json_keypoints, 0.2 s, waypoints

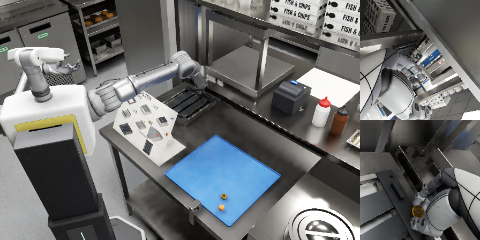R 567 -780 923, 1 0 -100, 88 -47 1, 19, tips 16 32 134, 26 67 135, 6 67 135, -11 44 66. L 700 -57 1210, -7 -78 63, 2 63 78, 50, tips 13 -17 134, 26 -84 135, 7 -84 135, -11 -44 71. Base. Camera -1048 -313 2113, 75 -15 -65, -23 -97 -5
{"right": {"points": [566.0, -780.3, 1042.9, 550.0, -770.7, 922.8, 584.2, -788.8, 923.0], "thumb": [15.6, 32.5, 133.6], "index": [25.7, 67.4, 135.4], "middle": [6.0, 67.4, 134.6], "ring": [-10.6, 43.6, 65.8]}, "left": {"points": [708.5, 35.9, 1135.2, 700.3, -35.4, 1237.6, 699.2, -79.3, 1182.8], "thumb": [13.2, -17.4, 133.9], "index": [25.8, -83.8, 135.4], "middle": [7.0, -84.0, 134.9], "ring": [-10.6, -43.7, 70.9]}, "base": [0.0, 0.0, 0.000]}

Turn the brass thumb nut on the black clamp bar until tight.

{"right": {"points": [568.0, -779.6, 1043.3, 561.1, -770.6, 923.3, 575.7, -789.7, 923.4], "thumb": [17.2, 51.4, 127.8], "index": [23.8, 57.6, 132.6], "middle": [5.9, 59.6, 131.5], "ring": [-10.6, 44.6, 62.8]}, "left": {"points": [709.1, 35.9, 1135.0, 701.0, -35.4, 1237.4, 699.9, -79.3, 1182.6], "thumb": [12.7, -17.7, 133.6], "index": [25.8, -84.6, 135.4], "middle": [6.9, -84.8, 134.8], "ring": [-10.6, -43.9, 70.6]}}
